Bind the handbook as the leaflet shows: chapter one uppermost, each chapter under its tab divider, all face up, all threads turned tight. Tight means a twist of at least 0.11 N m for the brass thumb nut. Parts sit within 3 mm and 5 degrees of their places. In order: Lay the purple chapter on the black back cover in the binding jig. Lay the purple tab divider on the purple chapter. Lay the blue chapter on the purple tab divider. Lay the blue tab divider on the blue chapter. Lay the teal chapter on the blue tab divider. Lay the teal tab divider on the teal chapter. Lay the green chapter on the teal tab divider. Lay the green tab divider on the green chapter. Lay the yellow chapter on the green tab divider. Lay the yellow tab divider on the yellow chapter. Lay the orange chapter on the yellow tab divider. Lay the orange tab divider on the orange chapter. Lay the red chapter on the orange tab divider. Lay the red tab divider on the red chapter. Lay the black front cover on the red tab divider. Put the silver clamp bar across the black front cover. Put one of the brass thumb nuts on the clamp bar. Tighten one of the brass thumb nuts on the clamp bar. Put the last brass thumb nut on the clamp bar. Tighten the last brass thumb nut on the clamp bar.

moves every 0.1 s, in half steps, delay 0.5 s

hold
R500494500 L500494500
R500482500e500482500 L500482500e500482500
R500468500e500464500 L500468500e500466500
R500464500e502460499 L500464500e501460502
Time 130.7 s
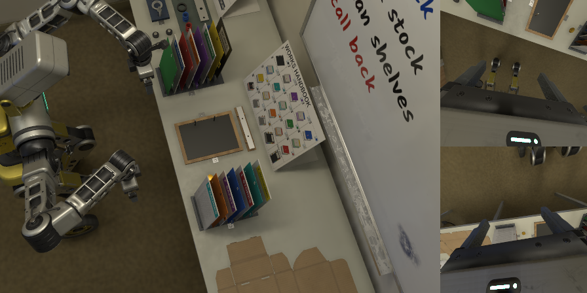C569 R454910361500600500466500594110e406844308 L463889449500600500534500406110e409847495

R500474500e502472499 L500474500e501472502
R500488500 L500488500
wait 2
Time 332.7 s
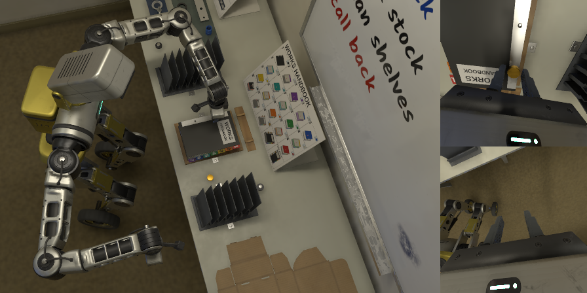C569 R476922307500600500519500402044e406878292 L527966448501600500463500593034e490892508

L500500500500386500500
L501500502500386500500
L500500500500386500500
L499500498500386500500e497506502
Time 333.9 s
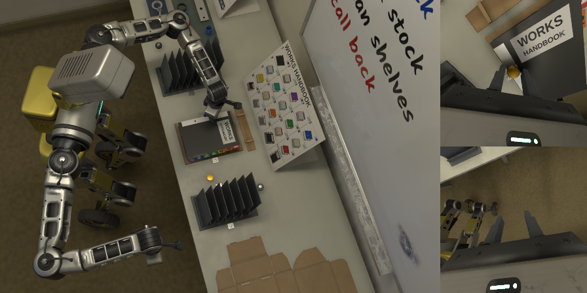C569 R476922307500600500519500402044e406878292 L527966449500600500475500403034e488898508

L500500500499402498466
L500500500500480500500
L500500500500562500500
L500500500500604500500
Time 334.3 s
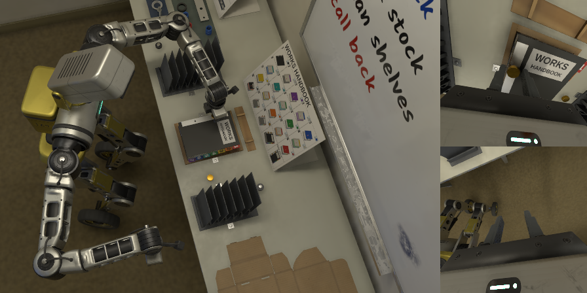C569 R476922307500600500519500402044e406878292 L527966448500600500555500416034e487901508

L500500500500614500500e504484502
L500500500500614500500
L500500500500614500500
L500500500500614500500
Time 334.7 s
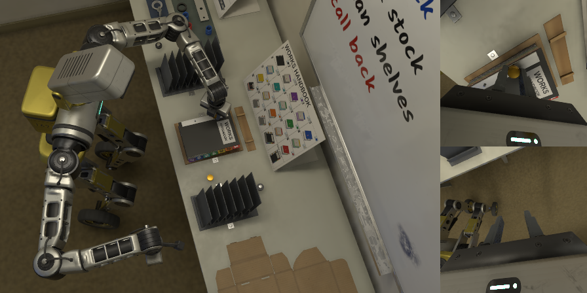C569 R475922307500600500519500402044e406878292 L526966448500600500582500443024e487901508

L500500500500614500500e504488499
L500500500502614499500
L500500500502614499500
L500500500500614500500
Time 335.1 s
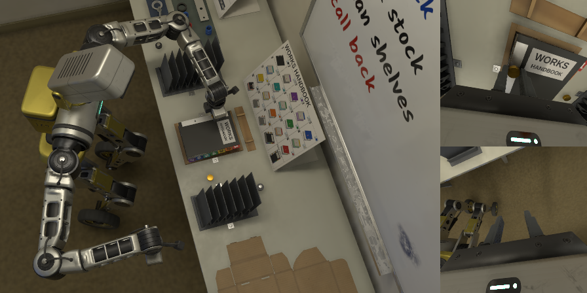C569 R476922307500600500519500402044e406878292 L526966448500600500514500401024e488899508

L500500500500614500500e504486499
L500500500502614499500
L500500500502614499500
L500500500500614500500
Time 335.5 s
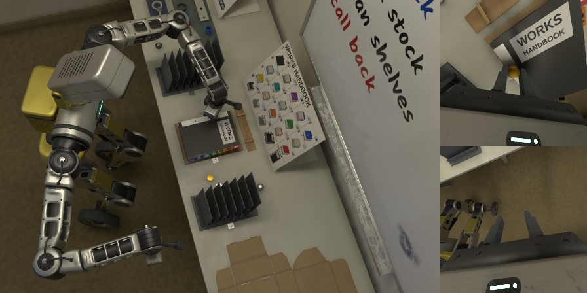C569 R476922307500600500519500402044e406878292 L526966449501600500436500424024e488897508

L499500498500614500500
L499500498502614499500e503490498
L500500500502614499500
L500500500500614500500
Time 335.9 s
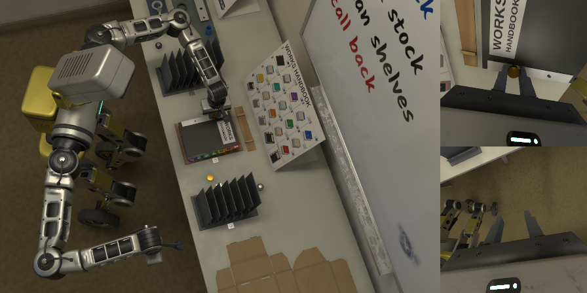C569 R476922307500600500519500402044e406878292 L527966449500600500400500497024e489894508

L500500500500616500500e503488500
L500500500500616500500
L500500500500616500500
L500500500500616500500
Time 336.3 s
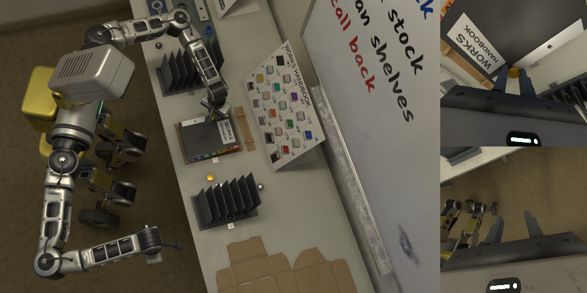C569 R476922307500600500519500402044e406878292 L527966448501600500430500572024e489893508

L500500500500608500500
L500498500500570500500
hold
hold
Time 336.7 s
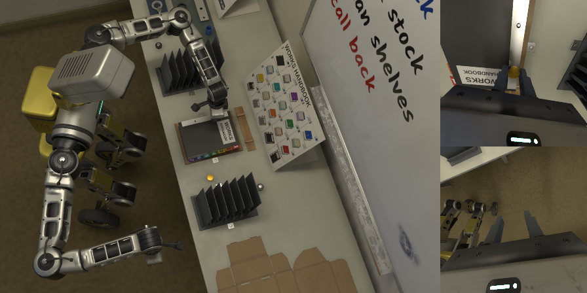C569 R476922307500600500519500402044e406878292 L526966448500600500506500600025e490891508

hold
hold
hold
L500498497
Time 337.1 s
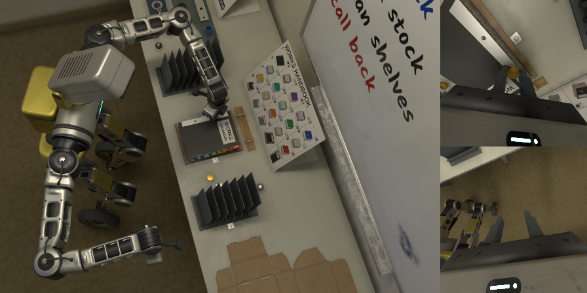C569 R476922307500600500519500402044e406878292 L526966449500600500563500578024e490891508

Le502492499
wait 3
L500498497500454500510
L500498497500408500500
L502498499499388498500
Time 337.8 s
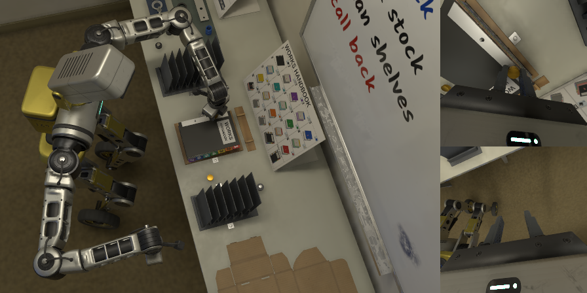C569 R476922308500600500519500402044e406878292 L526966449500600500563500578024e490890507

L500500503500386500500e496504505
L500500503500386500500
L500500500500400500466
L500502500500478500500
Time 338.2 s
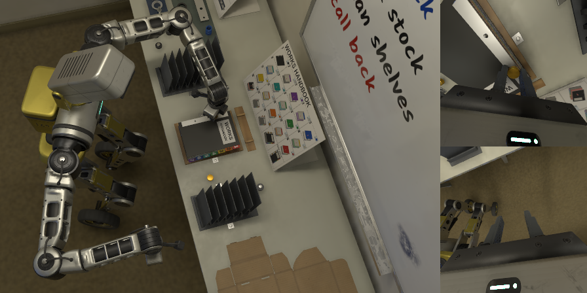C569 R476922307500600500519500402044e406878292 L527965448500600500535500594034e490891507

L500500500500564500500e503490498
L500500500500606500500
L500500500500614500500
L499500498500616500500
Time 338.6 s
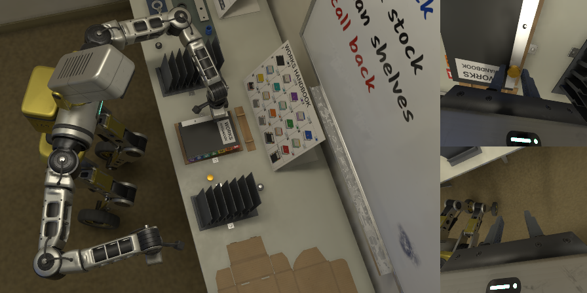C569 R476922307500600500519500402044e406878292 L527965448501600500457500591025e490892508

L499500498500608500500
L499500498500570500500
hold
hold
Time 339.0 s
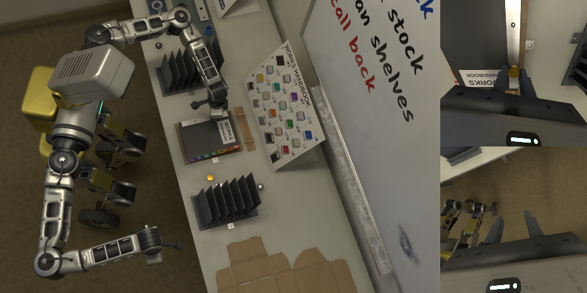C569 R476922307500600500519500402044e406878292 L527965449500600500517500599025e490891508

hold
L500500497500500500516
hold
L500500500
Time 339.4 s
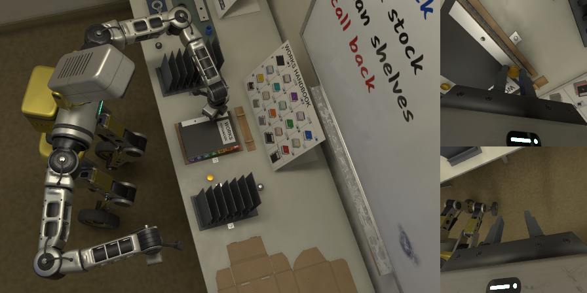C569 R476922307500600500519500402044e406878292 L526965449500600500563500578024e490891508

hold
hold
hold
hold
hold
